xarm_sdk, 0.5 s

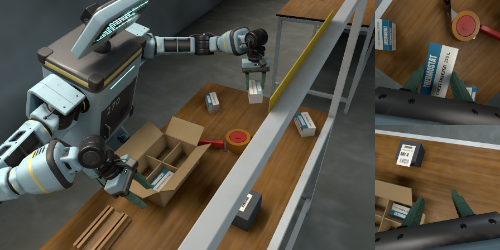R 441 -386 253, 49 14 -86, 27 -96 0, 58. L 602 311 212, 6 -16 -99, -94 -33 -1, 55. Base. Camera 835 -802 967, -36 67 -65, 91 39 -10
right.set_servo_cartesian([441.1, -386.5, 253.3, -179.8, -30.3, 15.5])
right.set_gripper_position(445)
left.set_servo_cartesian([601.6, 310.5, 212.3, -179.6, -9.7, -70.9])
left.set_gripper_position(422)
base.move(0.0, 0.0, 0.0)

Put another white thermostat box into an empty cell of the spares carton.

right.set_servo_cartesian([441.0, -386.6, 253.6, -179.9, -30.3, 15.5])
left.set_servo_cartesian([531.2, 185.6, 216.0, -180.1, -9.9, -80.5])
left.set_gripper_position(394)
base.move(-0.1, 0.1, 0.0)
